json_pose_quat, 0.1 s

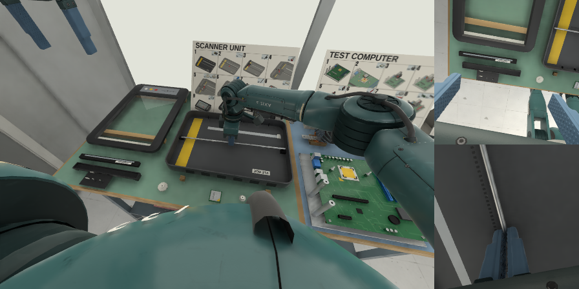R 512 63 29, 0 -3 -100, -100 -6 0, 5. L 393 419 372, 0 0 -100, 0 -100 0, 110. Base. Head 14 50. Camera 104 18 495, 62 15 -77, 24 -97 0
{"right": {"position": [0.512, 0.063, 0.029], "rotation": [0.012, 0.729, -0.684, 0.010], "gripper": 0.005}, "left": {"position": [0.393, 0.419, 0.372], "rotation": [0.000, 1.000, 0.000, 0.000], "gripper": 0.110}, "base": [0.000, 0.000, 0.000], "head": [0.243, 0.874]}

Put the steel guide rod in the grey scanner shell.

{"right": {"position": [0.511, 0.066, 0.026], "rotation": [0.012, 0.729, -0.684, 0.011], "gripper": 0.000}, "head": [0.242, 0.871]}
